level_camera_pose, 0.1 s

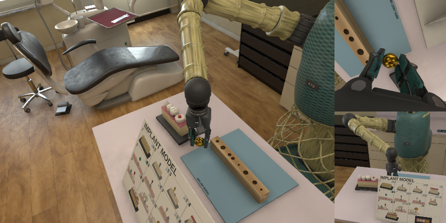R 40 694 602, 0 100 0, -96 0 28, 38. Base. Camera 794, -8 66 74, 99 12 0
R510673400500600500404500528038 B500500500

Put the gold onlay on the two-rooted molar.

R503669413500600501400500498028
